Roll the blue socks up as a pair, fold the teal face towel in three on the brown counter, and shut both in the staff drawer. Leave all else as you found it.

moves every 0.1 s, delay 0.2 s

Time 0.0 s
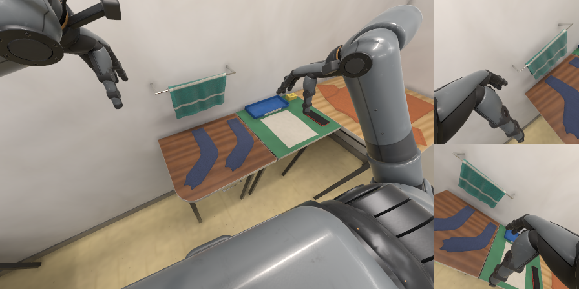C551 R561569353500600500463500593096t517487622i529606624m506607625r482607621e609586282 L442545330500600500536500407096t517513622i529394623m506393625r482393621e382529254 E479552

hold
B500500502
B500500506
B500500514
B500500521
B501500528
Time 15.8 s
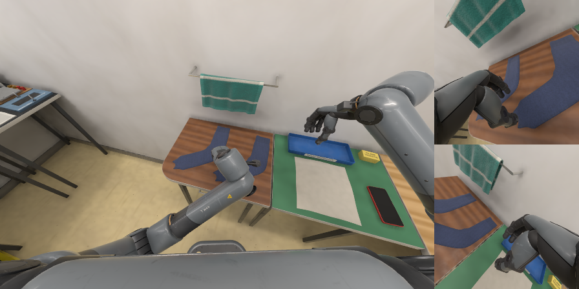C551 R582596339489598483500517599043t517515624i526575625m506575625r485575621e620583247 L506633332499600504524504403046t517484624i526423625m506422625r485423621e446621256 E498552

R483527516501503500500t500501500i500498500m500498500 L500505500t500489498i500506499m500503499
R483528517502504500500t500502500m500499500r500499500 L500504500t500497500i500501500m500501500
R482528517503504499500t500500501m500500501 L500504499t500493499i500504499m500503499
R482528517505504498500t500502500 L499504499t500503500i500498500m500500501
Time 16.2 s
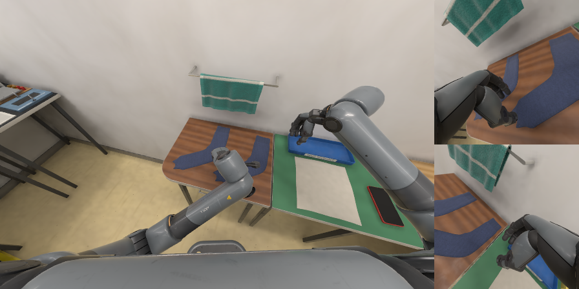C551 R575608346487598485504516599037t517519624i526571625m506573624r485574621e618587252 L507635332499600504524504403036t517479623i526428624m506425624r485424621e446621256 E498552

R482528518506505498500 L499505500t500502500i500498500m500499500
R482529518506505498500 L500505500
R482529518507505498500 L500504500
R482530518507505497500 L500504500
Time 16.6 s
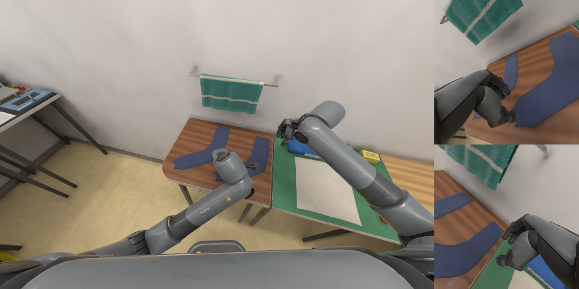C551 R567621355489599493512509599036t517521624i526573625m506573625r485573621e613592257 L506637332499600504524504403039t517481623i526426624m506425624r485424621e445621255 E498552

R482529518507506497500 L500505500
R481529518507506497500 L500505499
R483525516506504498500 L500504499
R491514508504502499500 L499502500
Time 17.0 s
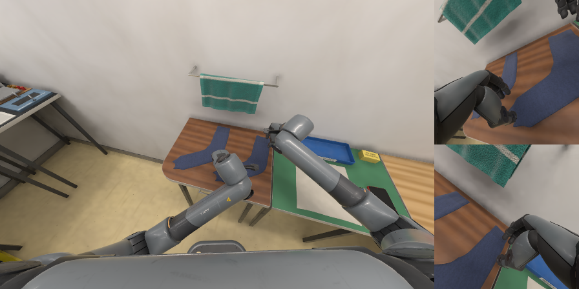C551 R559634363493600503520498598035t517521624i526573625m506573625r485573621e605600261 L507639332499600503524504403040t517481623i526425624m506425624r485424621e445622254 E498552

hold
hold
R501499500500500500500
R501503505 L501502500
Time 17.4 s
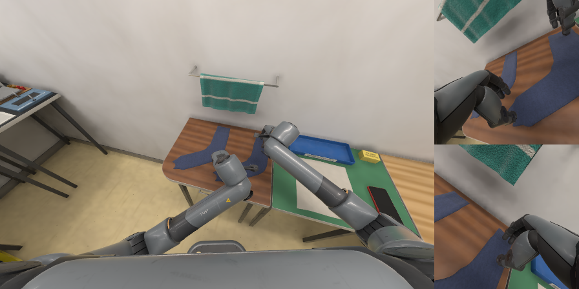C551 R557637366494600507522494597035t517521624i526573625m506573625r485573621e602602262 L506640332499600504524504403040t517481623i526425624m506425624r485424621e444622254 E498552

R504512519 L502509499
R508520530 L502516499
R509523531 L502518499e496499500
R507521525 L502518499e491498506
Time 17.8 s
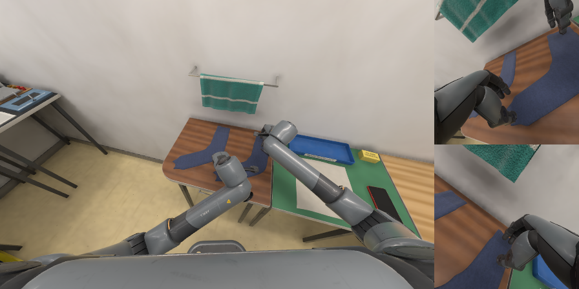C551 R559642373494600507522495597035t517521624i526573625m506573625r485573621e599603266 L507644332499600504524504403040t517481623i526425624m506425624r485424621e444622253 E498552

R504518516 L501516499e490497508
R502517510 L500515499e493498504
R502515506 L500515500
R501513503 L500513500
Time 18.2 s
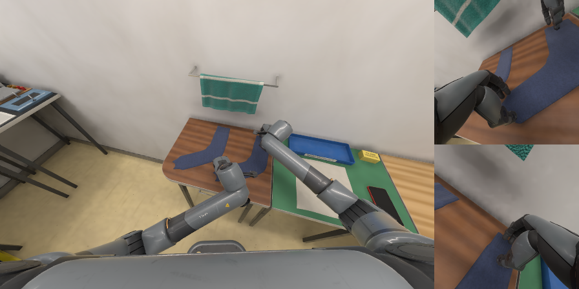C551 R561651381494600506522495597035t517521624i526573625m506573625r485573621e595603271 L508651331499600504524504403040t517481623i526425624m506425624r485424621e441621255 E498552

R501508502 L500507500
hold
hold
R500501499 L499502499
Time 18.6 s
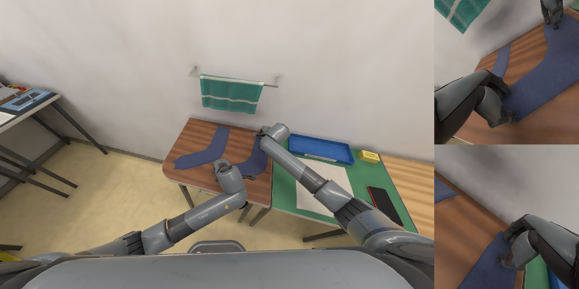C551 R562655382494600507522495597035t517521624i526573625m506573625r485573621e594604272 L508655331499600504524504403040t517481623i526425624m506425624r485424621e440621255 E498552

R500503499 L500503500
L500503500
Rt500499500
Lt500501501
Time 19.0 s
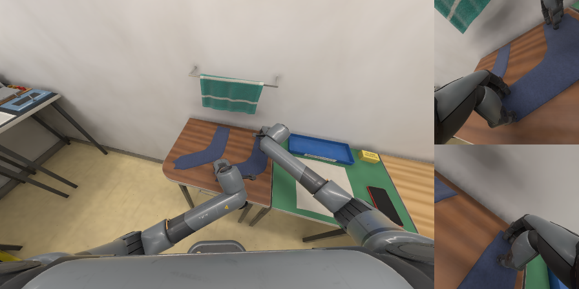C551 R562655382494600507522495597035t517522624i526573625m506573625r485573621e594604272 L508655332499600503524504403040t517481623i526425624m506425624r485424621e440621255 E498552

hold
Rt500502500i500497500m500496500r500497500 Lt500498500i500502500m500502500r500503500
Rt500504500i499495500m500494499r500495500 Lt500495500i500504500m500504500r500505500
R500502499i499495500m500494499r500495500 Lm500504500r500505500
R499502499t500504500i499494500m500494500r500495500 Li500504500m500504500r500505500
R500502499t500504500i499494500m500495500r500495500 Lt500495500i500504500m500504500r500505500
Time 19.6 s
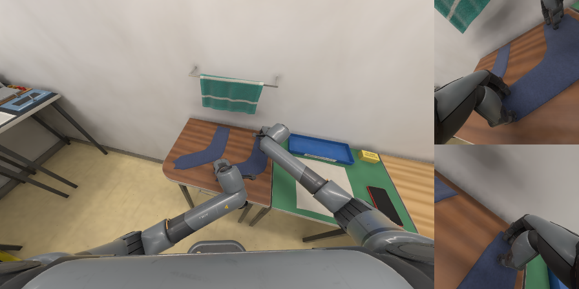C551 R561655382494600507522495597028t517524624i525568625m506568624r485569621e594604272 L508655332499600503524503403035t517479624i526428624m506428624r485429621e440621255 E498552

R500502499t500504500i499494500m500495500r500495500 Li500504500m500504500r500505500
R500502499t500504500i499494500m500495500r500494500 L498503501t500495500i500504500m500504500r500505500
Rt500504500i499494500m500495500r500494500 L498504501500500501500t500495500i500504500m500504500r500505500
R500502499t500505500i499494500m500495500r501494500 Lt500495500i500504500m500504500r500505500
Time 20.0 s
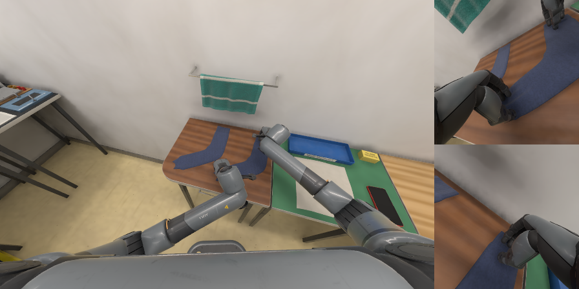C551 R561655381494600507522495597018t517527624i525562625m506562625r486563621e594605271 L508655332499600503524503403027t517476624i525433624m506432624r486434621e440621255 E498552

Rt500505500i499494500m500495500r501494500 Lt500495500i500504500m500504500r500505500
R500502499t500505500i499493500m500495500r501494500 Lt500494500i500504500m500504500r500505500
Rt500506500i499493499m500495500r501494500 Lt500494500i500505500m500504500r500506500e496499503
R500502499t500506500i499493499m500494500r501494500 L498504501t501494500i500505500m500504500r500506500e493498506
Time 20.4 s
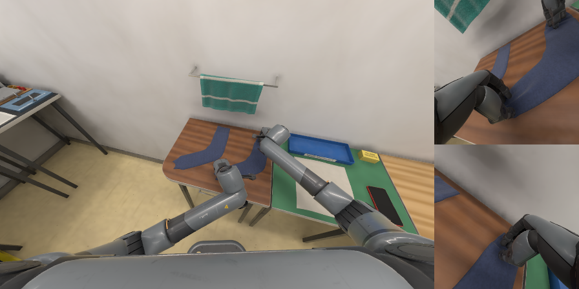C551 R561655381494600507522495597007t517532624i524555626m506556625r487556621e594605271 L508655332499600503524503403018t516472624i525437625m506437624r486440621e440621255 E498552

Rt500506500m500494500r501494499 Lt501494499i500505500m500505500r501506500e493498507
R500503500t500507500i500497499m500494500 Lt501493499i500505500m500505500r501506500
R500503499t500507499 Li499505500m500505500r501506500e496499504
R499503498t500507499 Li499506500m500505500
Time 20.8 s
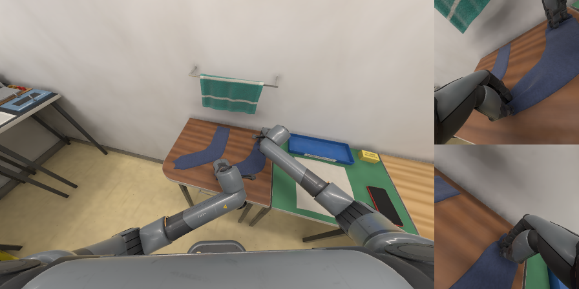C551 R561655380494600507522494597000t517536625i524548624m506550625r487549621e595605270 L507655332499600503524504403007t517466624i524442625m506443624r487448621e438621257 E498552

Rt502519494i499492497m500493497 Lt500496500i499506499m500505500r500503499
R499502498t504532485i499484492m500489494 L499502500i499507499m500505500
R496494495t507543475i498478487m500486491 L497494499t500495500i499507499m500505500
R493484493t508541476i498478488 L495484498t500494500m500505500
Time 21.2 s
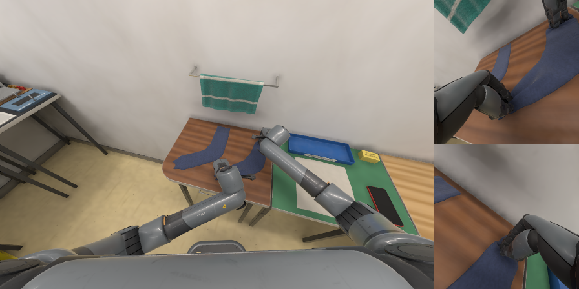C551 R560655379494600507522494597000t515540624i523547624m506548626r487548621e595605270 L507655332499600504524504403000t517463624i524447625m506447625r487452621e437620258 E498552

R490478493t509538478 L495477497t502483494i499510496m500505497
R490478494t509536479e504496501 L496478497t504468485i498519491m500510494
R494486496 L497487498t507456475i498527486m500514491
Lt507457476m500514492
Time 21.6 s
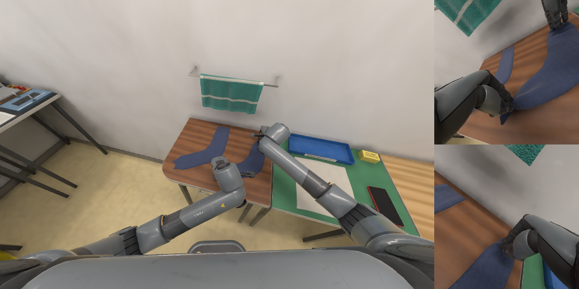C551 R557647376494600507522494597000t514544622i523547624m506549626r487548621e596604269 L505647330499600503524504403000t516462624i524448625m506449625r487452620e437620258 E498552

L500500500
hold
Rt503497501i500504501m500502499r500503500
L500500500
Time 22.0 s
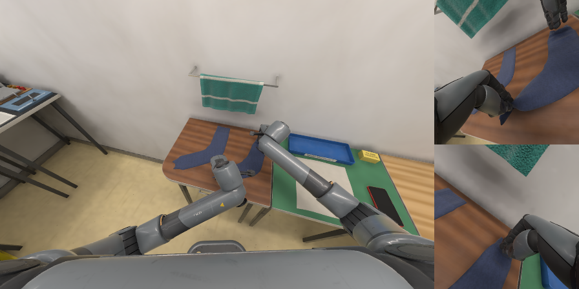C551 R556646376494600507522495597000t514544622i523547624m506549626r487548621e596604269 L505646330498600503524504403000t515461624i524449625m506449625r487452620e437620257 E498552

hold
Rt504520492i499489495m500495497
Rt504522491i499488495m500493497
Rt503516494i499491496m500495497
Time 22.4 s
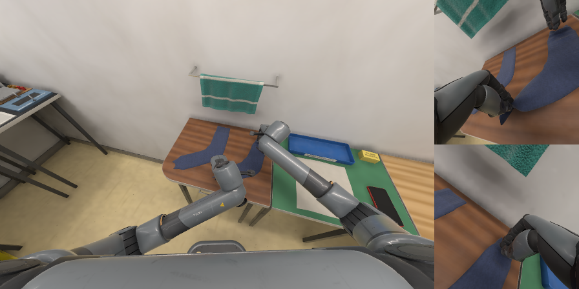C551 R556646376494600507522495597000t516542623i524551625m506551625r487551621e596604269 L505646330498600503524504403000t514461624i524450625m506449625r487452620e437620258 E498552

Rt502505498i500497499m500498499
Rt501499500i500500499m500500499 Lt509459477
hold
Rt501501499
Rt501502499i500499500m500499500
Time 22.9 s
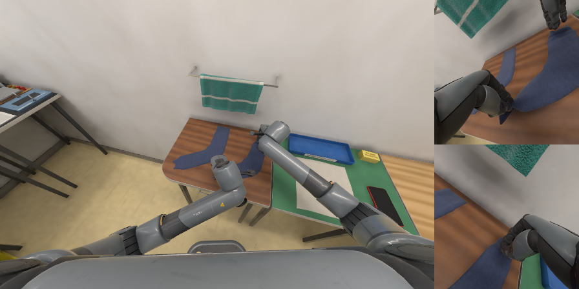C551 R556646376494600507522495597000t515542623i524552624m506552624r487551621e596604269 L505646330498600503524504403000t514460624i524451625m506449625r487452620e437620258 E498552

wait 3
Rm500498499
hold
R501500502500501500500t501498500i500503500m500503500r500505501
R502501504t500487501i501514502m500510501r499509501
R502502505500501500500t500478501i502519501m500520501r498520501
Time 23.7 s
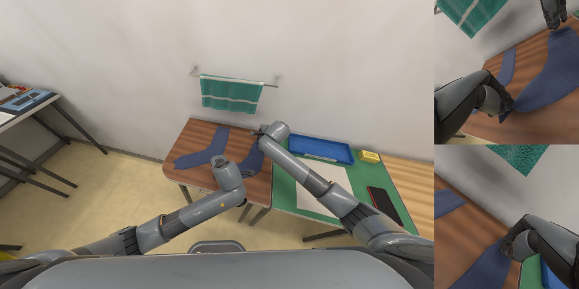C551 R556646376494600507522495597000t515542623i524552625m506551625r487551621e596604269 L505646330498600503524504403000t513460624i524452624m506449626r487452620e437620258 E498552

R503502505500502500500t500479500i502521500m500516499r499516500
R503502505i501512499m500514499
R503502505500501500500r499507499
R503502505500502500500t501498500
